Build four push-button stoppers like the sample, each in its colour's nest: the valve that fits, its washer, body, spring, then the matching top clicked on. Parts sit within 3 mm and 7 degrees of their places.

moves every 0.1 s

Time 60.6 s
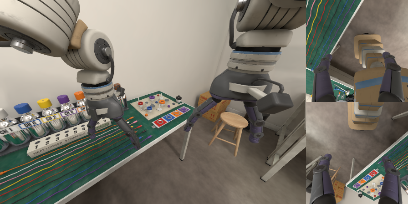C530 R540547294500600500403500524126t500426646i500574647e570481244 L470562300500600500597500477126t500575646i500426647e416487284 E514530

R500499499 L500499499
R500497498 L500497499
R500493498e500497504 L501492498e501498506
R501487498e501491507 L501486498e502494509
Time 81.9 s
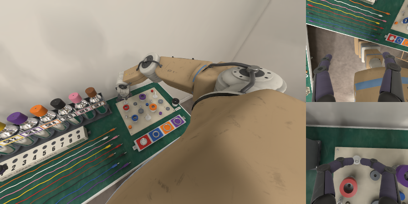C551 R443655383476588540586500551012t500485630i500514630e502557339 L417554240500600500565500576126t500575646i500426647e403485188 E451551

R501508498t500503500i500495500
Ri500495500
R502499499t500503500i500495500
Rt500503500i500495500
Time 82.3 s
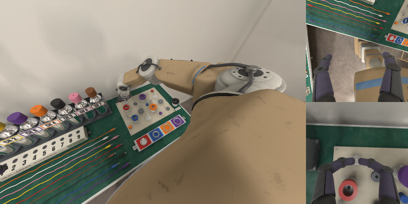C551 R443656383476588540586500551006t500488630i500510631e501560338 L417554240500600500565500576126t500575646i500426647e403485188 E451551

Rt500500499i500498499
Rt500502498i500495497
R501497499t500504496i500492494
R501493499500502500500t500505497i500492495
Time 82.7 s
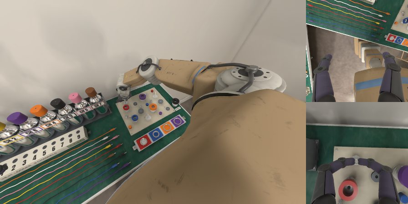C551 R443656383476588540586500551004t500488629i500508630e501559338 L417554240500600500565500576126t500575646i500426647e403485188 E451551

R502486498500505500500t500506497i500491495
R504477495500511500500t500506498
R507469491500516500500
R515468483500518500500
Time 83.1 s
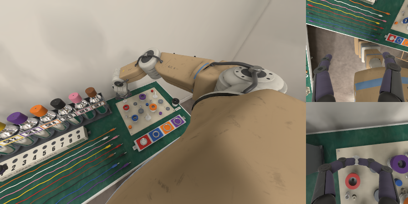C551 R446646380483588544594501535003t500489629i500509630e502553340 L417554240500600500565500576126t500575646i500426647e403485188 E451551

R523471474500519499500
R529478469500519499500
R531486466500519499500
R532491464500519500500e498497499
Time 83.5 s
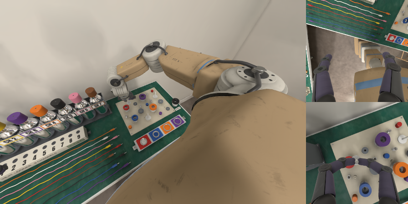C551 R456639369493588547599501512003t500489629i500509630e505548344 L417554240500600500565500576126t500575646i500426647e403485188 E451551

R532495464500519499500e491492495
R533498464500519499500e485489491
R533499464500519499500e483489489
R533499464500519499500e482489487
